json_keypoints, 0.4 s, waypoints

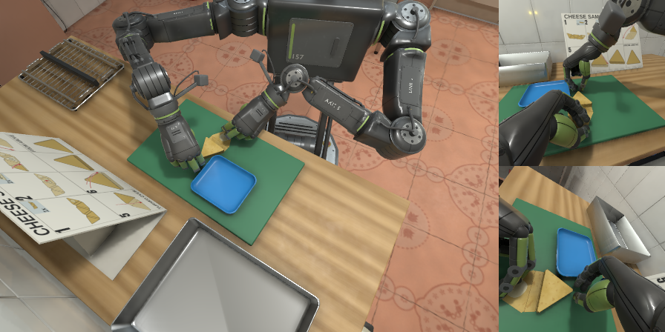R 467 -270 33, -1 0 -100, 80 60 -1, 6, tips 15 36 125, 24 57 125, 6 57 125, -10 40 66, -21 39 60. L 350 -208 30, -7 -61 -79, -94 30 -15, 2, tips 15 -38 123, 24 -55 124, 6 -55 124, -10 -41 61, -22 -40 55. Base. Camera 753 -46 632, -44 -12 -89, -19 98 -4
{"right": {"points": [468.4, -269.5, 152.5, 456.1, -277.3, 32.7, 477.1, -261.7, 32.4], "thumb": [15.0, 36.1, 124.9], "index": [23.6, 57.1, 125.0], "middle": [6.4, 57.4, 124.9], "ring": [-9.6, 40.4, 65.7], "little": [-21.4, 39.0, 59.6]}, "left": {"points": [358.5, -134.6, 124.6, 340.0, -204.4, 28.1, 360.8, -211.0, 31.4], "thumb": [15.2, -37.9, 122.9], "index": [23.7, -54.9, 124.2], "middle": [6.2, -54.9, 123.6], "ring": [-10.3, -41.2, 60.8], "little": [-21.6, -40.2, 55.0]}, "base": [0.0, 0.0, 0.000]}

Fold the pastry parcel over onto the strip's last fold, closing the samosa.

{"right": {"points": [466.4, -269.7, 140.5, 454.2, -277.7, 20.7, 475.0, -262.2, 20.4], "thumb": [15.5, 37.1, 124.0], "index": [23.8, 57.5, 125.4], "middle": [6.3, 57.0, 125.1], "little": [-20.9, 39.0, 59.5]}, "left": {"points": [358.7, -135.1, 120.9, 339.8, -204.4, 24.1, 361.0, -211.0, 27.4], "thumb": [15.2, -38.1, 122.9], "index": [23.4, -55.1, 124.9], "middle": [5.8, -55.2, 123.9], "ring": [-10.5, -41.4, 60.6], "little": [-21.1, -39.7, 55.7]}, "base": [-0.1, 0.1, 0.001]}
